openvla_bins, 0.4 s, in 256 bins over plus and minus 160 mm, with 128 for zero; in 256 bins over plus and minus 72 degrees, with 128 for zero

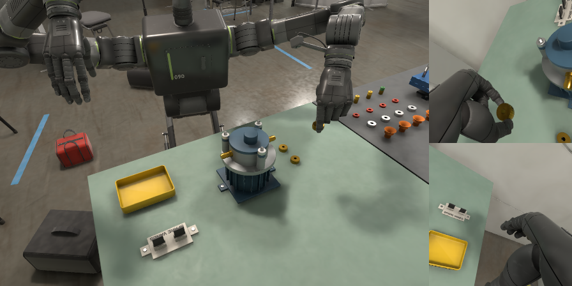R -284 -132 621, 5 76 65, 17 63 -75, 96, tips 15 -12 123, 21 106 124, 4 106 125, -13 107 122, -28 104 102. L 264 -49 697, 5 76 65, 29 -63 72, 13, tips 16 -28 124, 15 -66 125, 7 -45 62, -10 -42 56, -22 -42 51. Base. Camera 1417, -5 -76 -65

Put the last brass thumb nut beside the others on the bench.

128 128 128 128 128 128 255 128 128 128 128 128 128 128 128 128 128 128 128 128 128 128 134 184 177 127 129 129 0 128 128 128 128 128 128 128 128 128 128 128 128 128 128 128 128 128 128
